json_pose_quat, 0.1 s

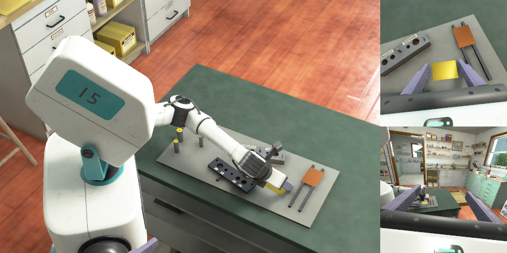R 190 -297 466, 84 54 -7, 53 -84 -8, 128. L 588 214 25, 46 35 -81, 60 -80 0, 81. Base. Camera 161 -837 1363, 10 71 -70, 98 -19 -5
{"right": {"position": [0.190, -0.297, 0.466], "rotation": [0.218, -0.710, -0.175, -0.647], "gripper": 0.128}, "left": {"position": [0.588, 0.214, 0.025], "rotation": [0.096, -0.903, -0.301, -0.289], "gripper": 0.081}, "base": [0.000, 0.000, 0.000]}

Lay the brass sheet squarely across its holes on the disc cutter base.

{"right": {"position": [0.191, -0.297, 0.466], "rotation": [0.218, -0.710, -0.175, -0.646]}, "left": {"position": [0.588, 0.214, 0.020], "rotation": [0.095, -0.904, -0.302, -0.286], "gripper": 0.069}}
